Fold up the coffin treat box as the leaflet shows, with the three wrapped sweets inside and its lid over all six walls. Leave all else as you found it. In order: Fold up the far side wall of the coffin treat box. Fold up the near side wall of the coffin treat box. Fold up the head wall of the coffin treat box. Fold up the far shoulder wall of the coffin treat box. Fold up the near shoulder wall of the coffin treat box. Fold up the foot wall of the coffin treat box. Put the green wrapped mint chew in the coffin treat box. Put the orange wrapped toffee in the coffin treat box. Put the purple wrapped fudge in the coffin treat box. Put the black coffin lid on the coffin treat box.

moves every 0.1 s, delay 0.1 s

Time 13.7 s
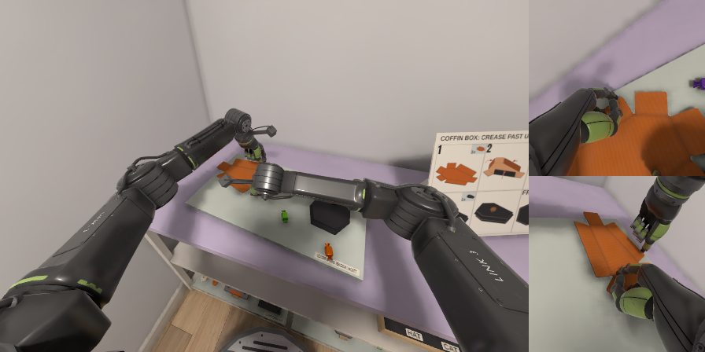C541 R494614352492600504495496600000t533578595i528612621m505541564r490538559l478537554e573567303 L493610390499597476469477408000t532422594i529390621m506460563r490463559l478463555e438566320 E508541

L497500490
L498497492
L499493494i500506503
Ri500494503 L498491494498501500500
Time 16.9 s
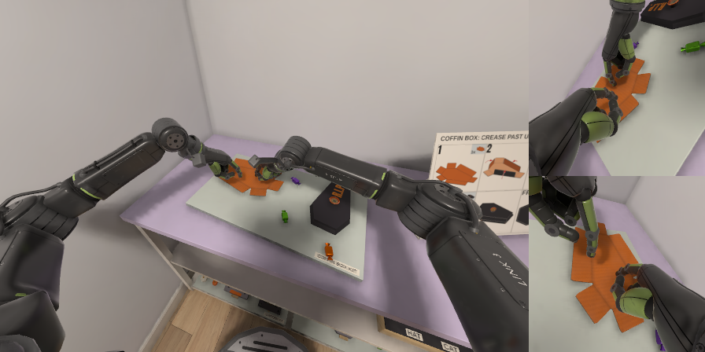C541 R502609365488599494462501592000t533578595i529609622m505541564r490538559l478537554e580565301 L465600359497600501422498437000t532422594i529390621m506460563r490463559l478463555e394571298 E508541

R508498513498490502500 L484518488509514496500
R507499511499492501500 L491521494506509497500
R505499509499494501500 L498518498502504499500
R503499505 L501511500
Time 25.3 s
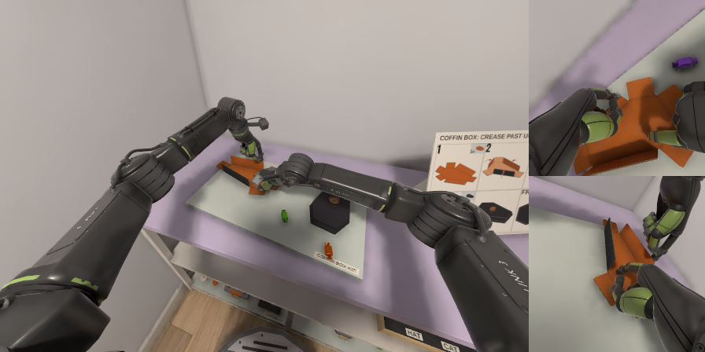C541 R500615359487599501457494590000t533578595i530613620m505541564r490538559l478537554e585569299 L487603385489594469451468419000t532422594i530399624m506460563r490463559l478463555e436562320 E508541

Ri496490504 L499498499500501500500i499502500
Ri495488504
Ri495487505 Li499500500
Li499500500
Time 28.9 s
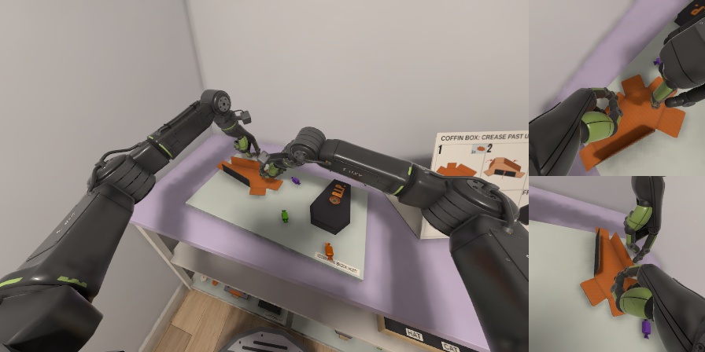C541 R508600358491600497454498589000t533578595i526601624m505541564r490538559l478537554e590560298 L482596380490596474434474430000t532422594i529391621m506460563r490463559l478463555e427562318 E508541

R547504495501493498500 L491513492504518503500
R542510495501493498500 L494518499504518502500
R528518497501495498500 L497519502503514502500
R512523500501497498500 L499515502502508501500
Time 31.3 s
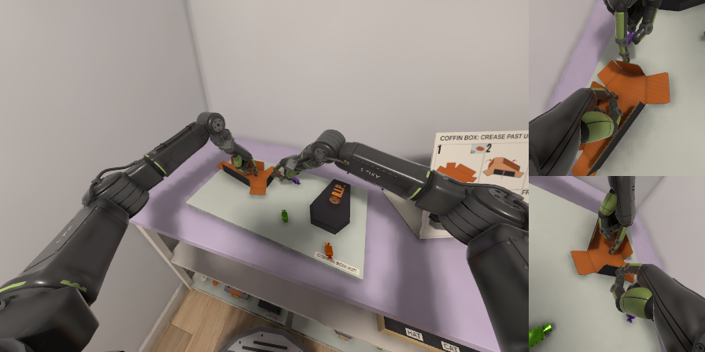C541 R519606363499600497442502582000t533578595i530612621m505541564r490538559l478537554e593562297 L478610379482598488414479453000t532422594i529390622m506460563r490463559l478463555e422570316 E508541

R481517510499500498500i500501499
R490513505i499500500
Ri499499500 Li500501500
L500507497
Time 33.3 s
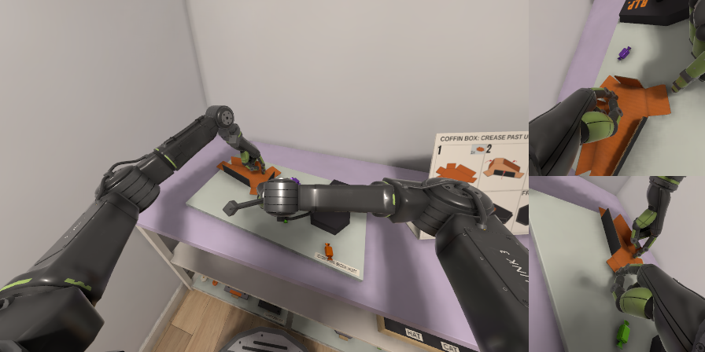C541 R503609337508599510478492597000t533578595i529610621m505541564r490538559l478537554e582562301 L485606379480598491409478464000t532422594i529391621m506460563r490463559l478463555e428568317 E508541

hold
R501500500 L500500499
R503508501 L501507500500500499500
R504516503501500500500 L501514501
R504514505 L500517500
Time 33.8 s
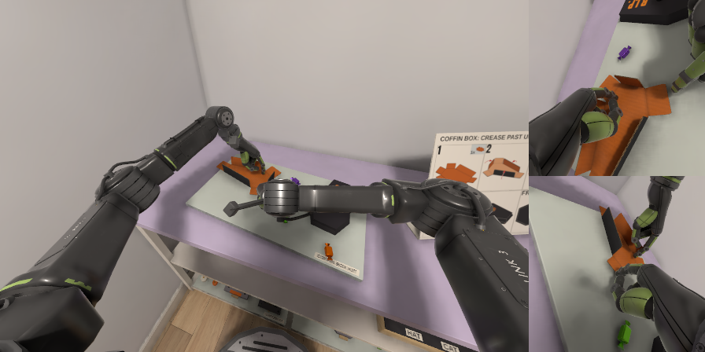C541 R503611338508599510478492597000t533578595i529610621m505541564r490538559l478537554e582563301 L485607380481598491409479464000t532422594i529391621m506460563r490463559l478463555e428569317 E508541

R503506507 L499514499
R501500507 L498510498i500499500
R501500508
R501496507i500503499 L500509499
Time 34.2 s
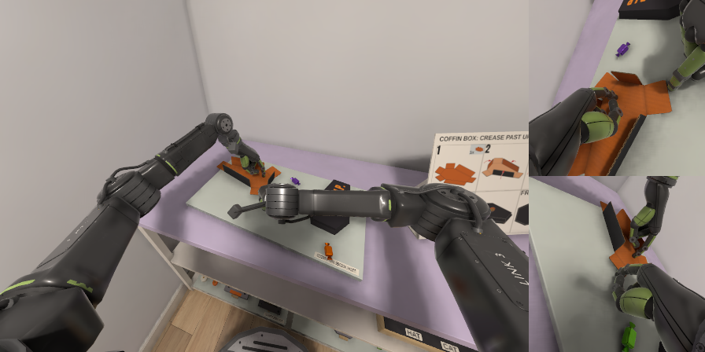C541 R504615341508599511478491597000t533578595i529607622m505541564r490538559l478537554e583565301 L485611381483598493409482464000t532422594i529389621m506460563r490463559l478463555e428571317 E508541

R502492505
R502487507500501501500 Li500502501
R501484510500502502500i499507498
R501485515500503502500i499508497
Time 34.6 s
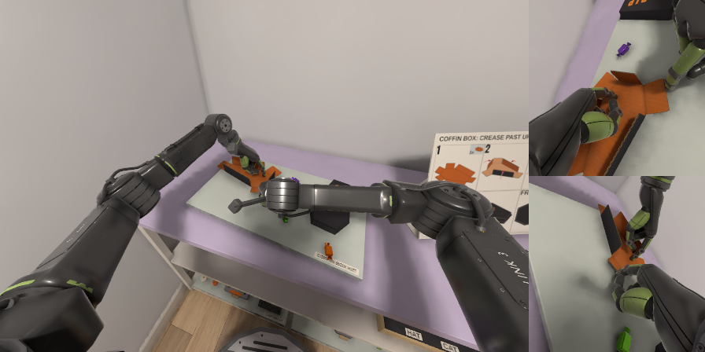C541 R504611343507599511478491597000t533578595i529604623m505541564r490538559l478537554e583562302 L485611381484599493409483463000t532422594i529388621m506460563r490463559l478463555e428572317 E508541

R502489520499504503500i499509497 Li500503501
R502498525499504504500i500507497
R502507528500503504500i500505498 Li500504501
R502515525501503504500
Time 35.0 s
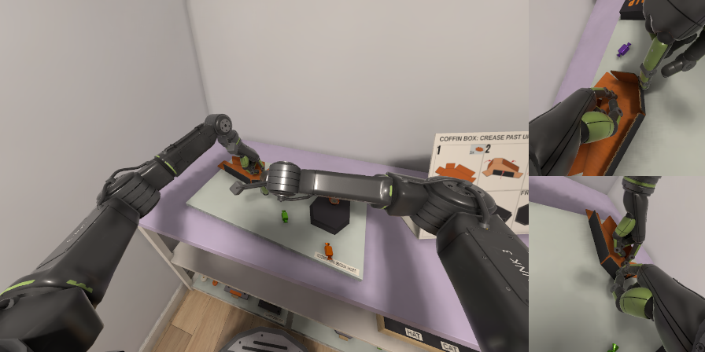C541 R504608351503599510483491598000t533578595i528611621m505541564r490538559l478537554e582561302 L485612381485599493409483463000t532422594i528388621m506460563r490463559l478463555e428572317 E508541

R501519520501503504500 Li501505502
R500514511i501500500
R500505503
Ri501498501 Li500506502
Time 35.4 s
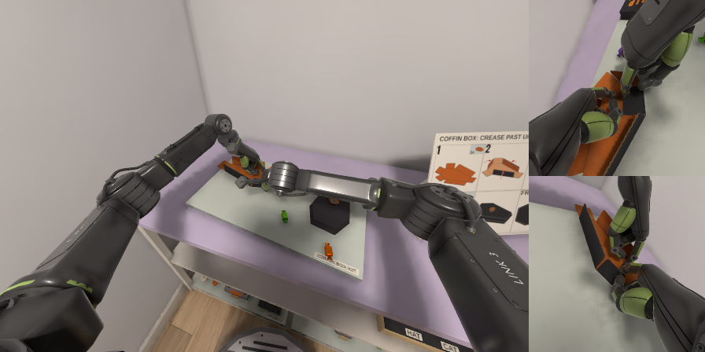C541 R504615359499599510487490599000t533578595i528614620m505541564r490538559l478537554e580566302 L485611381485599493409483463000t532422594i529388621m506460563r490463559l478463555e428572317 E508541

hold
Ri501497501
R501499499 Li501506503
R500490495i501497501 Li501507503
R499479489i500496501 L499507497
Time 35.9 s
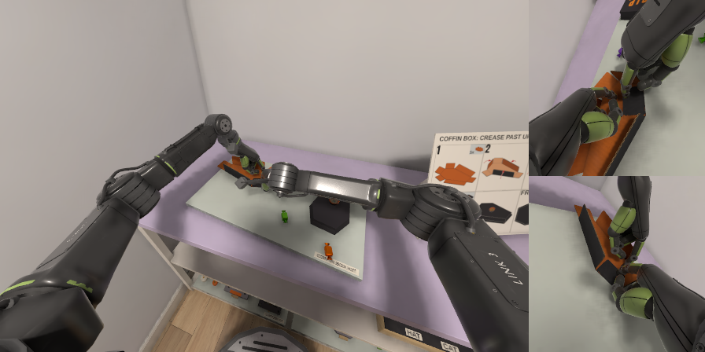C541 R504614360499599511487489598000t533578595i529613620m505541564r490538559l478537554e580566302 L485611381485599493409483463000t532422594i529389621m506460563r490463559l478463555e428572317 E508541

R499472483i500497501 L500498497i500506502
R500471481 L500488498499502504500
R506479495496500501500i500501500e506491499 L500486499500507504500i500506502
R514487512492500502500e507497498 L499490499502513503500i500499499e507490504
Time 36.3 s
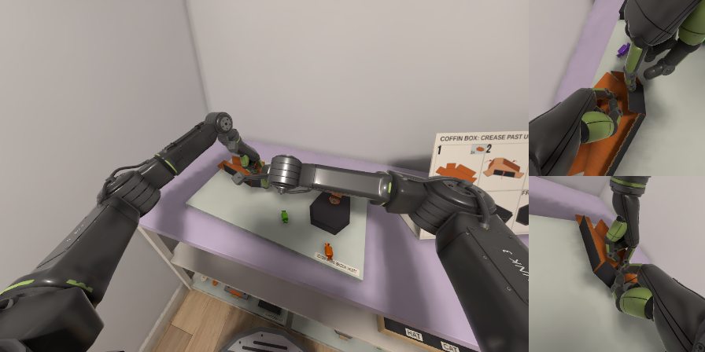C541 R504603352499599510486490599000t533578595i529609621m505541564r490538559l478537554e583559301 L484609380482598492408481465000t532422594i529394623m506460563r490463559l478463555e429569317 E508541

R520492523489499503500 L497495500503516503500i500496498e505490503
R521493525489499504500i499500500 L497496501504517502500
R521493525490499504500 L498497501504518502500i500497499
R522493526490499503500 L499496500504518502500
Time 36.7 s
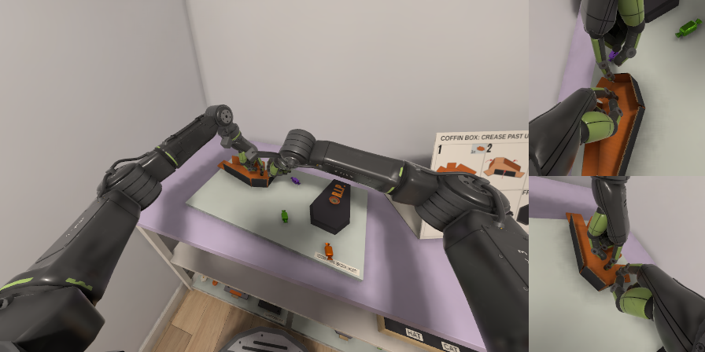C541 R512600362494600494486505599000t533578595i529610621m505541564r490538559l478537554e584558300 L483607381478598502403478487000t532422594i529391621m506460563r490463559l478463555e431566318 E508541

R522493526489499503500 L499496500503518502500
R521495526489500503500 L499496500503518502500
R518502523490500503500 L500496500504518502500
R515510519490499503500 L500496499504518502500
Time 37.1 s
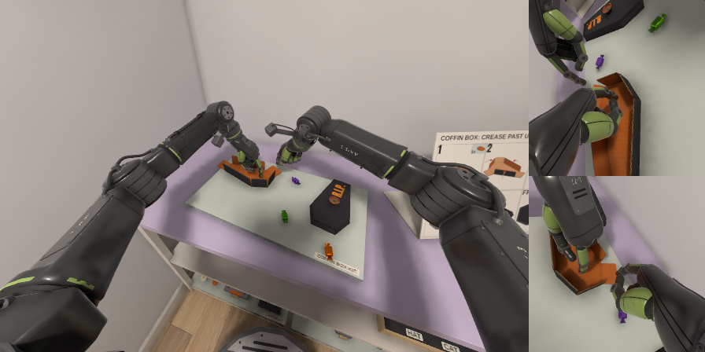C541 R519598372490598480484518597000t533578595i528610621m505541564r490538559l478537554e581556302 L482606382477597511403476509000t532422594i529390621m506460563r490463559l478463555e433565319 E508541

R509515511493499502500 L500497499503515502500
R504516503497500501500 L500497499502512501500
R501511499 L501497499501507501500
hold
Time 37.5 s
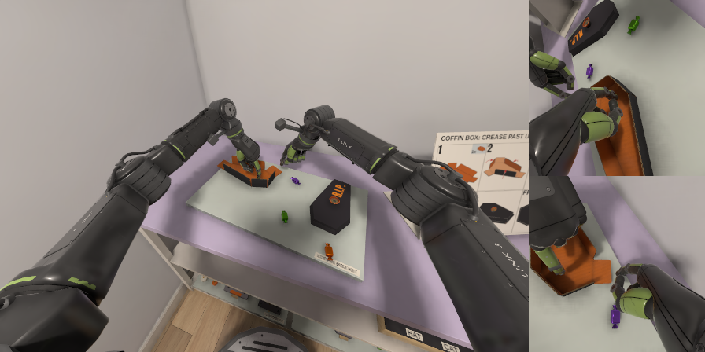C541 R523604377488594469482528594000t533578595i528610621m505541564r490538559l478537554e574558303 L483605382478596520408473530000t532422594i529390621m506460563r490463559l478463555e436563319 E508541

L500499498
hold
hold
R501507500 L501507500501500500500
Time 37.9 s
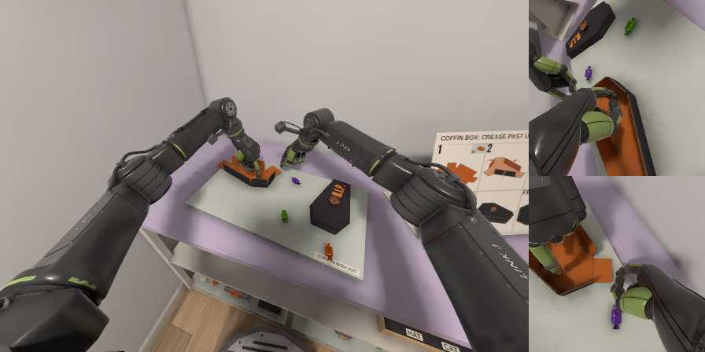C541 R523605377488595470483528594000t533578595i528610621m505541564r490538559l478537554e574558303 L483604382478595521409472532000t532422594i529390621m506460563r490463559l478463555e436563319 E508541

R501515500499500500500 L502514501
R499513498 L501516501
R495505495 L499513500
R494501493 L498511499
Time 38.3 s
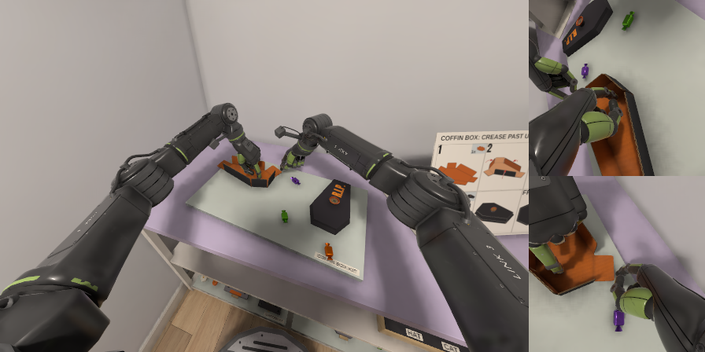C541 R523609377487594469483529594000t533578595i528610621m505541564r490538559l478537554e574561304 L483608383479595522409473532000t532422594i530390621m506460563r490463559l478463555e437565319 E508541

R494500494
R495496497i502497501
R496490498499499501500
R494484496498499502500
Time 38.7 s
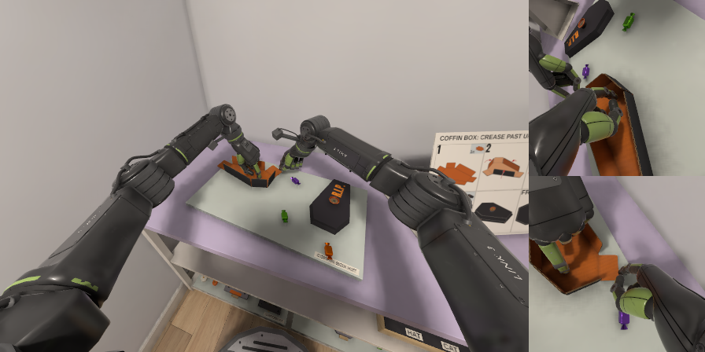C541 R521609376488594469484528594000t533578595i526613620m505541564r490538559l478537554e574561304 L483609384481596521409475532000t532422594i529390621m506460563r490463559l478463555e437565320 E508541

R491482494496499503500i504496502 Li499500501
R487484491494500504500i504496502
R485487488493500504500i503496502
R482495486493501504500
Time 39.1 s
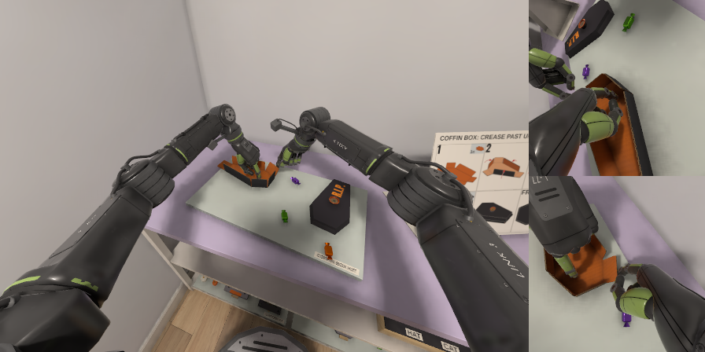C541 R517602373483592464483534593000t533578595i530609622m505541564r490538559l478537554e572558305 L483609384482596520408476532000t532422594i529390622m506460563r490463559l478463555e437565320 E508541

R478505484493501505500i501499500 Li500499500
R480514485493501505500i500499500 Li500499499
R485517488493501504500
R492512493
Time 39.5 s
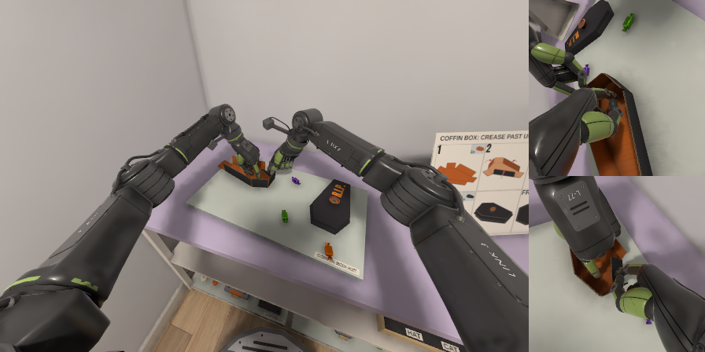C541 R509605367477586455482542589000t533578595i530608622m505541564r490538559l478537554e569561305 L483609384482596520408476532000t532422594i529389621m506460563r490463559l478463555e437565320 E508541

R498504497498500501500i499500500 Li500502500
Li500502501
hold
Ri499500500 Li500502501
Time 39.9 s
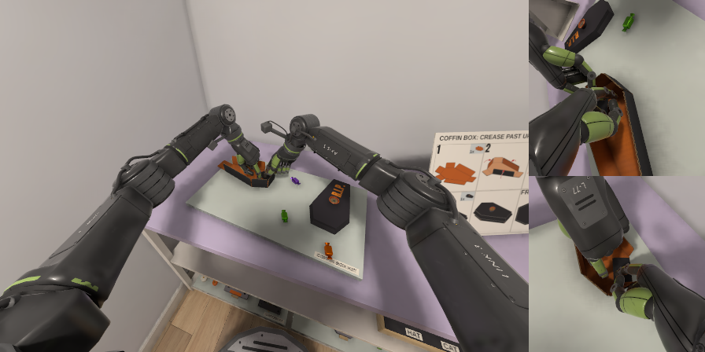C541 R507606366475585454482543589000t533578595i529609622m505541564r490538559l478537554e569562305 L483609384482596520408476532000t532422594i529390621m506460563r490463559l478463555e437565320 E508541

R500502499
R504492502
R509481505i499501499 L499507500
R514472509 L500498499
R515471511 L502485498
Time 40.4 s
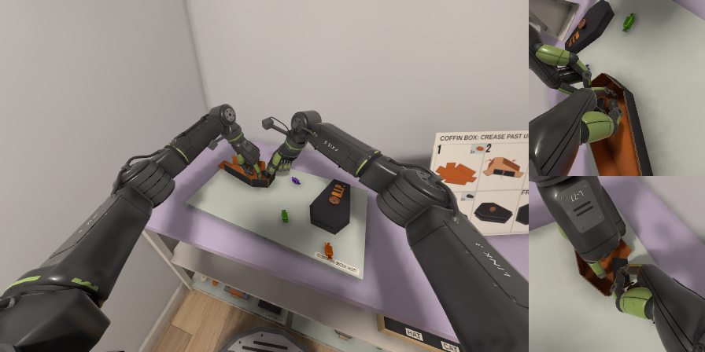C541 R510601367475584453482544588000t533578595i528609621m505541564r490538559l478537554e568557305 L483609384482596520409476532000t532422594i529389621m506460563r490463559l478463555e437565320 E508541

R511478507 L502467498i500503502
R504487500501499500500 L499456498501499502500i500500501
R496494498503498499500 L489470501500493500500i500499500
R491498499505496497500 L479489504500486497500i500499499e483495499
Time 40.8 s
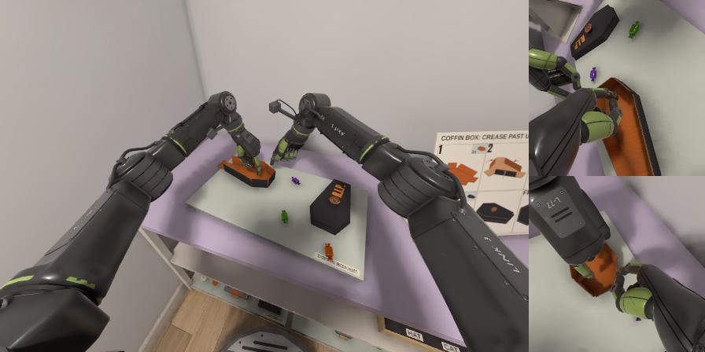C541 R513594369476585452481544588000t533578595i528610621m505541564r490538559l478537554e567554305 L483598383478595521409472531000t532422594i529391622m506460563r490463559l478463555e437560320 E508541

R487501500507495496500 L472501507500483496500
R486501500507495496500 L471502507499482496500
R488502499507495497500 L472502506499481496500
R488500499507494497500 L473500506499481496500
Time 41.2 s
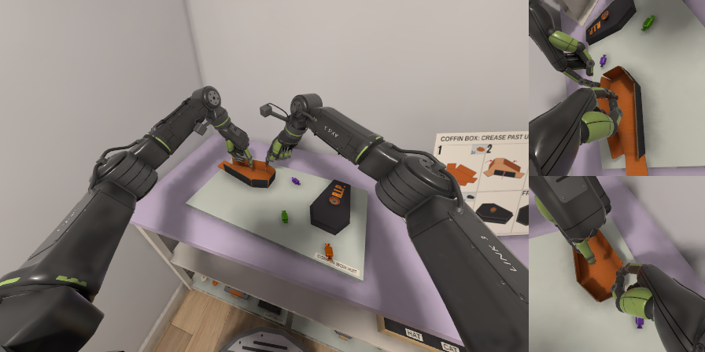C541 R508595370484590460477536590000t533578595i528610621m505541564r490538559l478537554e565553305 L471597386479597514403478506000t532422594i529390621m506460563r490463559l478463555e426561318 E508541

R489501500507494497500 L474500505499481496500
R488501500507494497500 L475501505500481496500
R488501500508495497500 L474501505500481496500
R488500499508495496500 L476500505499482496500
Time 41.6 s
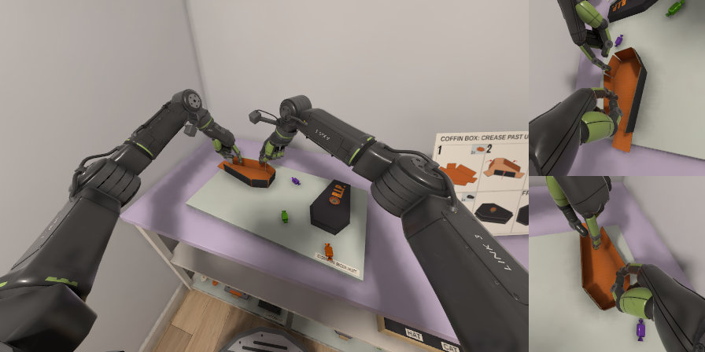C541 R503596371490594467471529591000t533578595i528610621m505541564r490538559l478537554e563553305 L461598389481598509403483482000t532422594i529390621m506460563r490463559l478463555e420563315 E508541

R488501500507494496500 L477501506499482496500
R488503500507494497500 L477501506499481496500
R490505500507495497500 L478501506499481497500
R492508500507495497500 L479501505500481497500
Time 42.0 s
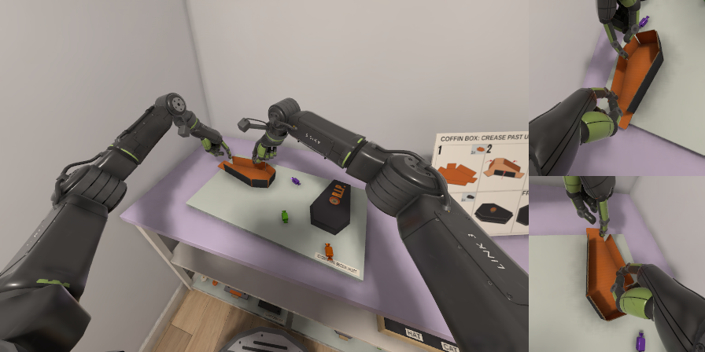C541 R498597372498597477464521591000t533578595i528610621m505541564r490538559l478537554e561553306 L451599391486599503411489456000t532422594i529390621m506460563r490463559l478463555e413564312 E508541

R494511500507494497500 L480501505500482496500e487501493
R497513499507494496500 L481502506500482496500
R501515499507495496500 L485509504499482496500
R502514499506496498500 L491517501499485497500
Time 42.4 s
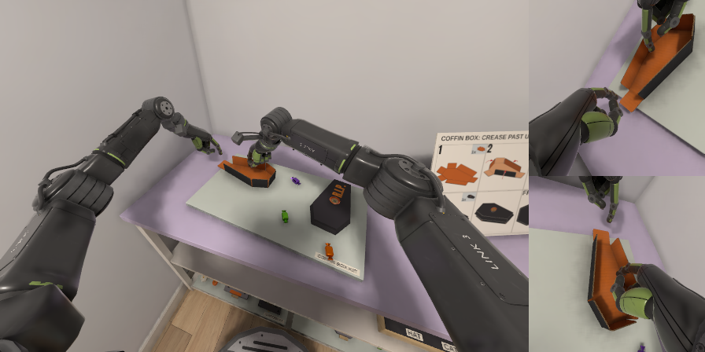C541 R495602372505599488457513589000t533578595i528610621m505541564r490538559l478537554e562556306 L441600395492600498428493431000t532422594i529390621m506460563r490463559l478463555e407565309 E508541

R502512499504497499500 L496520500500491498500
R501508499 L499516500
R501504499 L500509499
hold
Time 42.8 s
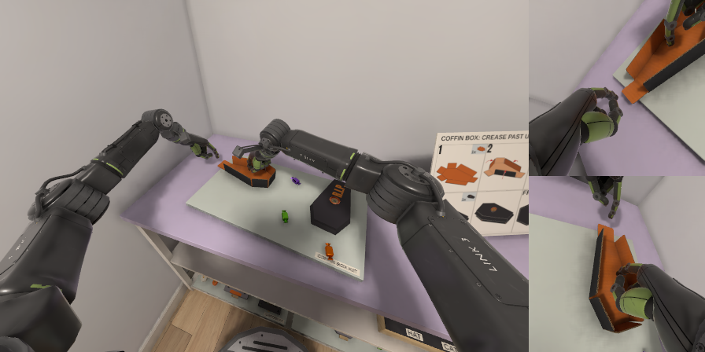C541 R496607373507600493454509588000t533578595i528610621m505541564r490538559l478537554e563558305 L439607395495600497436495423000t532422594i529390621m506460563r490463559l478463555e406569307 E508541

hold
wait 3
L502498499
hold
hold
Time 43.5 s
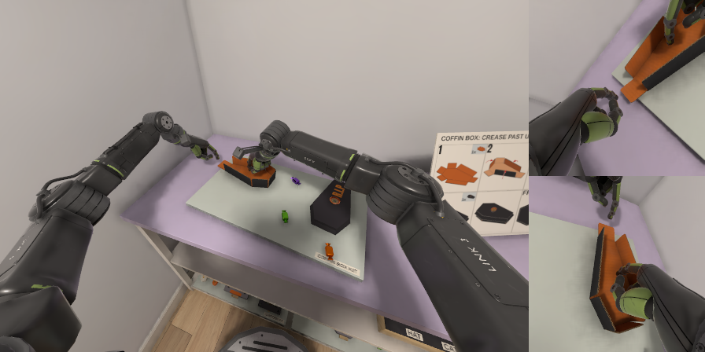C541 R496607373507600493454509588000t533578595i528610621m505541564r490538559l478537554e563558305 L439608395495600497436495423000t532422594i529390621m506460563r490463559l478463555e406569307 E508541

hold
R502507498 L502507498500500501500
R503515498 L504515497499499501500
R503518497 L507513496
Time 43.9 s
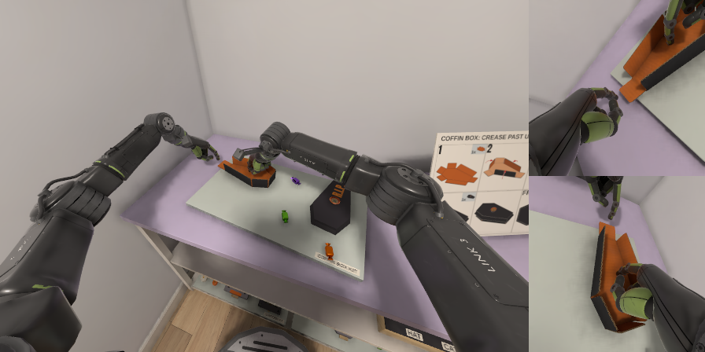C541 R496610373507599493454510588000t533578595i528610621m505541564r490538559l478537554e563559306 L440610395494600497436494423000t532422594i529390621m506460563r490463559l478463555e406570307 E508541

R502515496 L508504495
R502512496i500498501 L508500495
R502511497i501498501 L507499496
Ri501498501 L506496498499501501500
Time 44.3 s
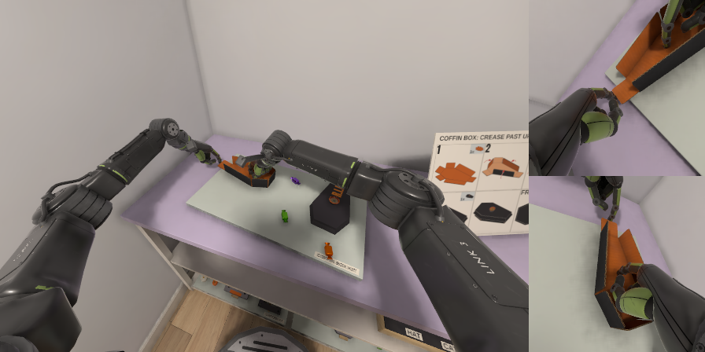C541 R496612373505600496454506589000t533578595i528612620m505541564r490538559l478537554e565561306 L442613394494600497438494422000t532422594i526390621m506460563r490463559l478463555e405572307 E508541

Ri502498501 L506490498499502502500
Ri502498502 L509483498497504504500i504499500
L512480497495505506500
L517481496493507509500i505499500
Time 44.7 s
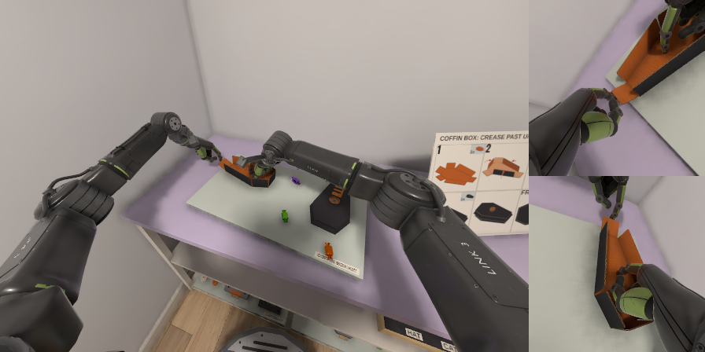C541 R497612373504600497454505589000t533578595i528611621m505541564r490538559l478537554e566562306 L444607393490599494436489424000t532422594i525390622m506460563r490463559l478463555e407570309 E508541

Ri502498501 L520483496492508512500i505500500
Ri502498501 L526490494492509514500
L529499493492509515500i503499499
L527508494492509514500i501499499
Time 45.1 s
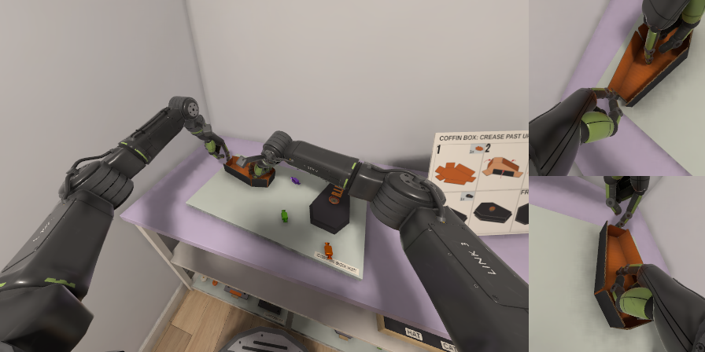C541 R496612373504600497454505589000t533578595i529612621m505541564r490538559l478537554e566562306 L452602391472595486432470434000t532422594i531390622m506460563r490463559l478463555e417563315 E508541

Ri502498500 L521512496493508513500
L512509498496505508500
L504504498498502503500i500499500
Ri500495502
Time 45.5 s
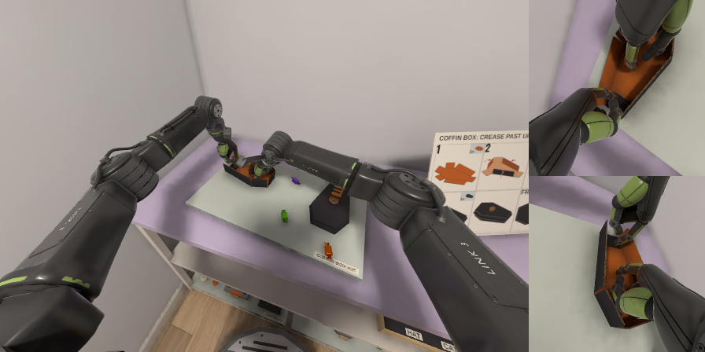C541 R496613373504600497454505589000t533578595i530613620m505541564r490538559l478537554e565562306 L459604390457589482432455442000t532422594i528392622m506460563r490463559l478463555e430560320 E508541

Ri500494502 Li502497499
Li502496499
Ri500493502 L499503499
L495493501i503495498
R501507498i501493503 L491482504i503496498
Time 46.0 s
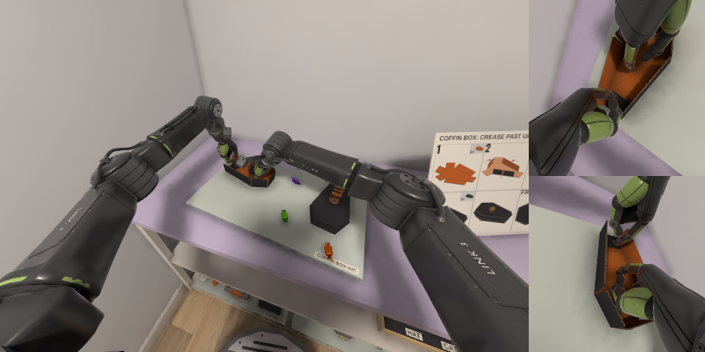C541 R496613373504600497454505589000t533578595i529612620m505541564r490538559l478537554e565562306 L459604390457589482431455442000t532422594i528392622m506460563r490463559l478463555e430560320 E508541

R500497498 L486473508i500499499
R500485499i500493503 L483469508i499501500
R502471499e495487501 L483467505i498502501
R505461497i499500500 L486467501
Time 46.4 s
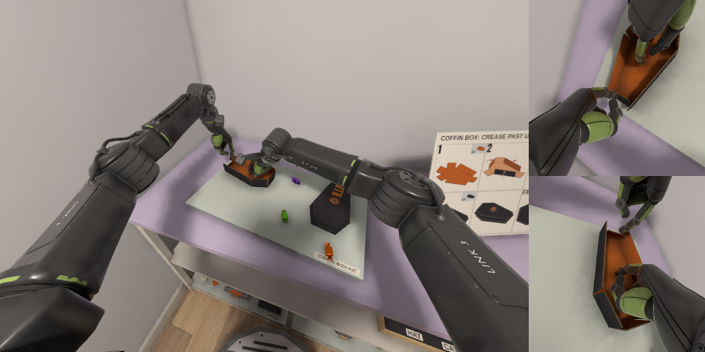C541 R496609373506600494454508589000t533578595i530605623m505541564r490538559l478537554e564558305 L452593392457588481432454443000t532422594i530389621m506460563r490463559l478463555e433551319 E508541

R508459496i499504499 L493479499
R508463497i500505498 L499491498
R505477498
L500500499
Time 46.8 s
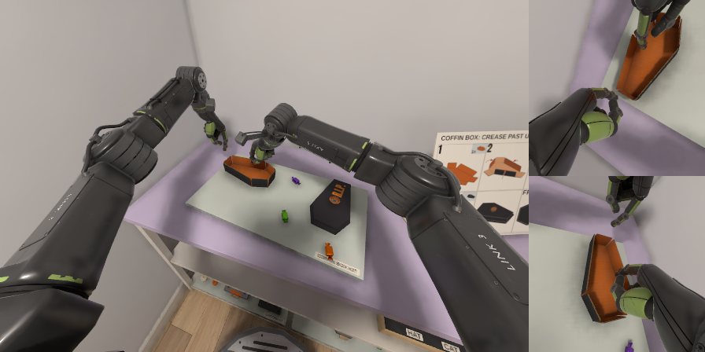C541 R499594372507600494454509588000t533578595i529608622m505541564r490538559l478537554e566552305 L450586393457588481432454443000t532422594i529390621m506460563r490463559l478463555e434548320 E508541

hold
R501499499
hold
hold
hold
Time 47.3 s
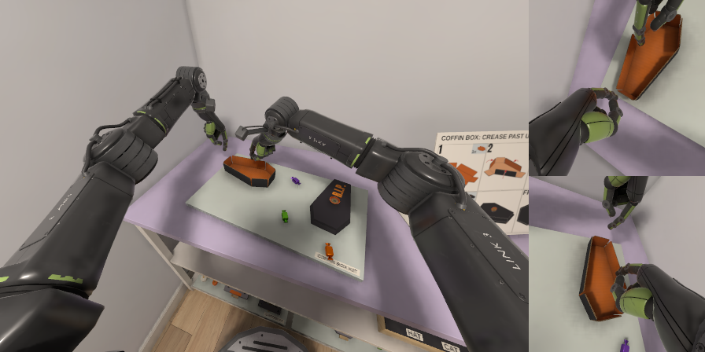C541 R499593372507599493454509588000t533578595i529610621m505541564r490538559l478537554e566551305 L449586393456588481432454443000t532422594i529390622m506460563r490463559l478463555e434548319 E508541

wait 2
Lt500502503
Lt499516516i496501501m500500502
Lt494545531i491502502m500499505r500500501l501499501
Lt489571528i491504502m501498509r500499503
Lt487567515i492504501r500498506l501499504
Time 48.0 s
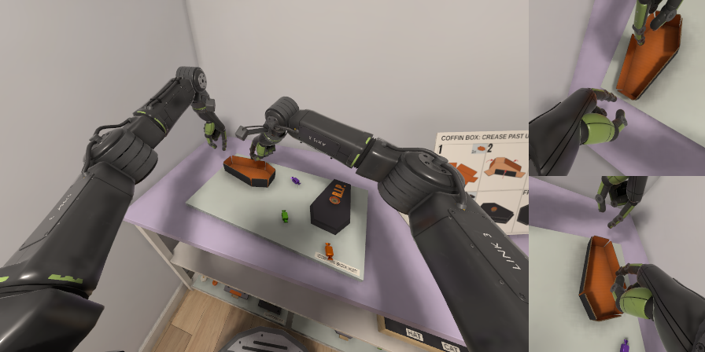C541 R499593372507600493454509588000t533578595i529610621m505541564r490538559l478537554e566551305 L449586393456588481432454443008t530448618i523391623m506459567r490462559l478462555e434548320 E508541

Lt487549501i494503501m500498505
Lt492527496m500498503
hold
Lr500499501l500499501
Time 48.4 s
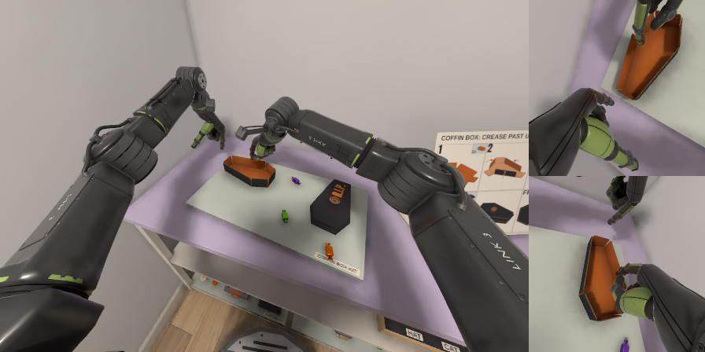C541 R499593372507600493454509588000t533578595i529610621m505541564r490538559l478537554e566551305 L449586393456588481432454443069t516509624i515394624m506457574r490461565l479462559e434548320 E508541

hold
Lr500499501
Lr500500501
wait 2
R514489495501501500500 L510499489502503499500t500492502i500508502e483506497
R528480491501502501500 L521500480503506497500t500484501i500516501e471514493
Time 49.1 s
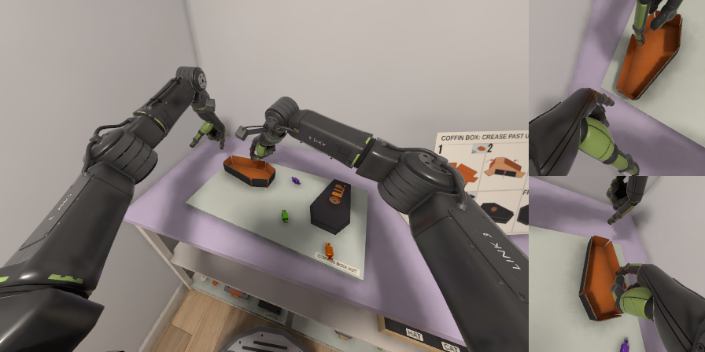C541 R499593372507600493454509588000t533578595i529610621m505541564r490538559l478537554e566551305 L449586393456588481432454443072t515512623i515395624m506456574r490460566l478461560e434548320 E508541

R539472488501503502500 L530502470504508496500i500516501e469517493
R543470486501503501500 L536502466505510495500t500489500i500511500
R547469485501504501500 L537504464505511494500t500489500i500512500
R548472485501504501500 L537504464505510493500t500486500i500512500
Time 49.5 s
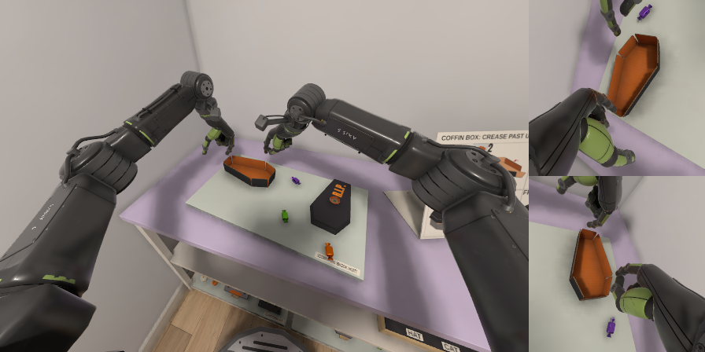C541 R516581367506600495458507591000t533578595i529610621m505541564r490538559l478537554e585546300 L463588381460592494422463450046t515495624i515413625m506456574r490460566l478461560e419556315 E508541

R549481485501503502500 L537504465505510494500t500488500i500510500
R552489484501503501500 L538504465505511494500t500490499i501509499m500500499r500500499l501500499
R555495484500503501500 L538504464505511494500t500499500i500502500m500501500r499500500l501500500
R555498483500503501500 L537504464504510494500t500499500i500505500r499500500
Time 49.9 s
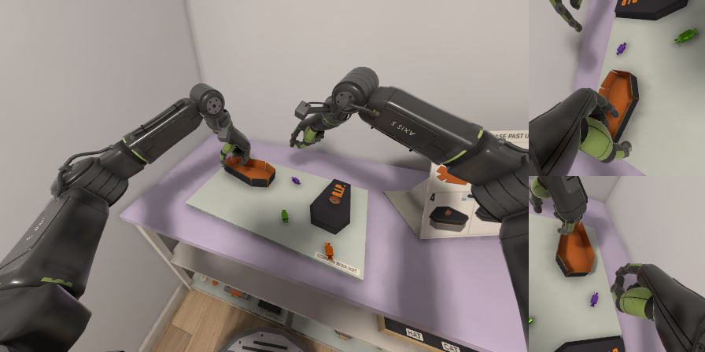C541 R535574362504600497462504593000t533578595i529610621m505541564r490538559l478537554e599545293 L477590369468594505413472459027t515482624i515425625m506456574r490460566l478461559e415561314 E508541

R554499483501503501500 L536504465504510494500t501484497i502517497m500500498r500499498l500500499
R553499483501503501500 L537504466505511493500t500499500i500499500m500499500r501500500l500500501
R553499484501503501500 L536504466505511494500t499503500l500500501
R552499484501503501500 L536505465505511494500t499509501r500500501l500500501
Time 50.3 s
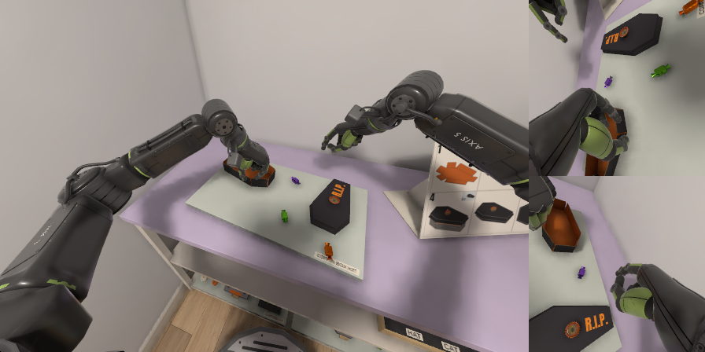C541 R558574355502600499467502594000t533578595i529610621m505541564r490538559l478537554e614548280 L493592355478596517406483472011t516473623i517436624m506456573r490460565l479461559e415566313 E508541

R545499486501503501500 L536506466505510494500m500500501e510509502
R534499489 L535506467505510494500
R518499494500501500500 L532513470505509495500
L526521475503507496500
